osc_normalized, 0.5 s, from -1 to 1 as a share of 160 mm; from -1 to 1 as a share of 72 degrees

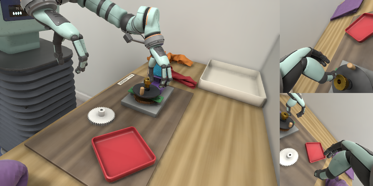R 490 -173 974, 0 0 -100, 100 3 0, 47, tips 13 10 105, 18 69 105, 4 69 105. L 628 57 880, 0 0 -100, -92 39 0, 29, tips 18 -22 103, 18 -63 106, 3 -64 106. Base. Camera 791 -439 1141, -34 78 -52, 88 46 11

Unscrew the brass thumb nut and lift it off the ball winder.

[-0.002, 0.005, 0.002, 0.000, 0.000, 0.000, -0.16, 0.000, 0.000, 0.000, 0.000, 0.000, 0.000, 0.000, 0.000, 0.000, -0.128, 0.023, 0.003, 0.000, 0.000, 0.000, 0.03, -0.028, 0.045, 0.007, 0.000, 0.000, 0.000, 0.000, 0.000, 0.000, 0.000, 0.000, 0.000]
